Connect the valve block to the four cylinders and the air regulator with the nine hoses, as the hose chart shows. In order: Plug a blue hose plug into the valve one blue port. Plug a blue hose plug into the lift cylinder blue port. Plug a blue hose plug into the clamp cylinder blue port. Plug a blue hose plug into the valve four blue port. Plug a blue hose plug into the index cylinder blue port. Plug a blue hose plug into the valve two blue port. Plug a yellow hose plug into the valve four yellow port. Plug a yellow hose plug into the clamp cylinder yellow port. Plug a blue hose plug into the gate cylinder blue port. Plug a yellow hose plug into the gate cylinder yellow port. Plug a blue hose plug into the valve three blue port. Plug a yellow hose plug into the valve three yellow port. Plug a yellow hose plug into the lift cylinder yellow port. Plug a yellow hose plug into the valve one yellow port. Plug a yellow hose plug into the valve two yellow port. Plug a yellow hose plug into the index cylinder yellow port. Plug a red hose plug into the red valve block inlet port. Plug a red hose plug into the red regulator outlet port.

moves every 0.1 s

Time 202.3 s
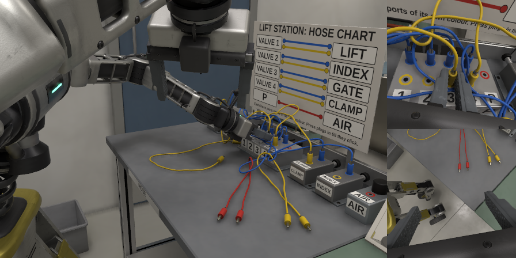C519 R505530366504585552599505484100e461514287 L559591490586544526529500404012e459546521

hold
hold
L500500500500500500500
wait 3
L501501500500500500510
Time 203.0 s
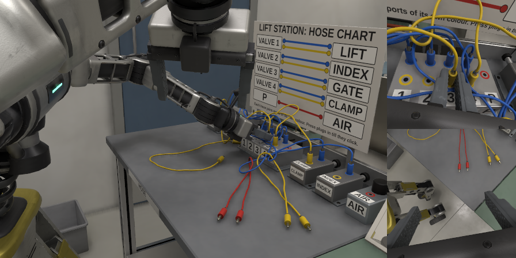C519 R505530366504585552599505484100e461513287 L559591490586544526529500404012e459546521

L501501500500500500509
hold
L500500500
L498499499
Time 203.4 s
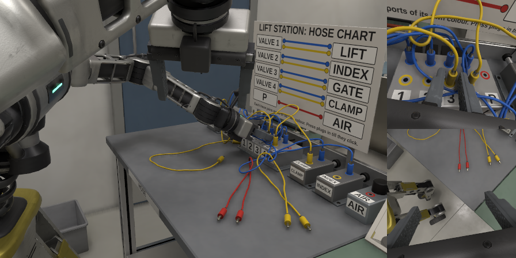C519 R505530366504585552599505484100e461513287 L559591490586544527530500404021e459546521

L494497498
L489492497
L482484495
L477476493
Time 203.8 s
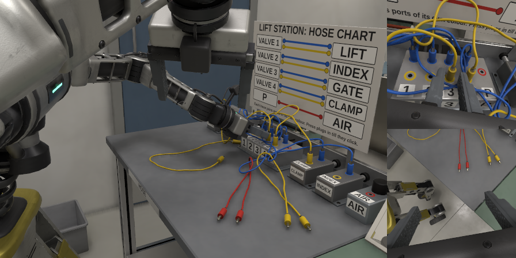C519 R505530366504585552599505484100e461513287 L554587489586544526529500404021e457545523

L476470493
L479467494499500501500
L485472496497499501500
L490480500492496500500
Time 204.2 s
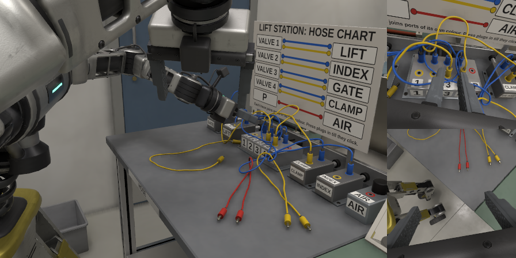C519 R505530366504585552599505484100e461513287 L545575486585545526530498405021e452540526

L493490504485491500500
L492498506477487500500
L489502509468482500500
L486503511462476500500
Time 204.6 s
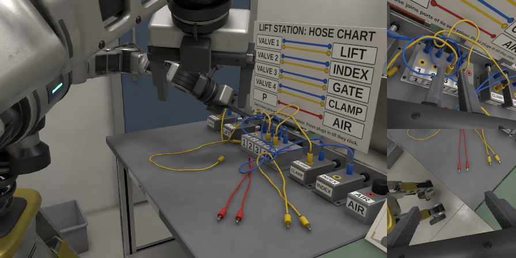C519 R505530366504585552599505484100e461513287 L541573489581554525547468417021e448540528

L485503511460472500500e488499506
L485503511460470501500
L485502512461468501500
L484503512462466502500
